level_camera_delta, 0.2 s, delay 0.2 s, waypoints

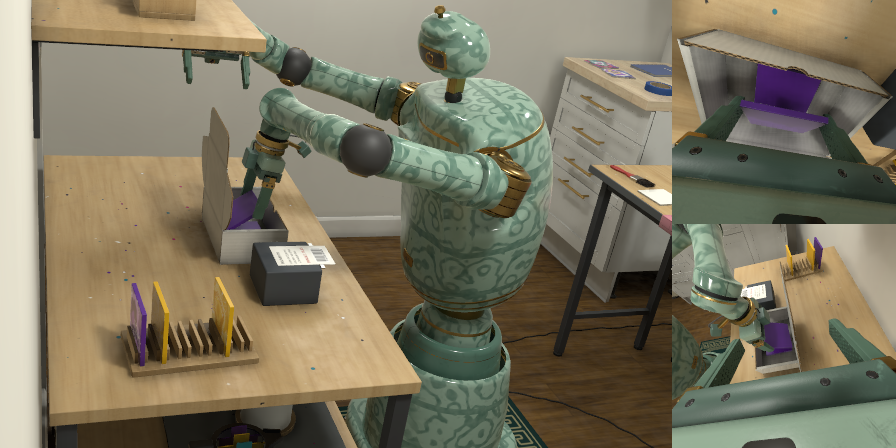R -182 516 1734, 21 58 -79, -95 -5 -29, 110. L -79 739 1626, -19 98 -7, 33 -1 -94, 97. Base. Camera 828, 6 43 90, 99 -13 0

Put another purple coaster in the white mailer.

R500499500 L509541502500500501489 B500500500
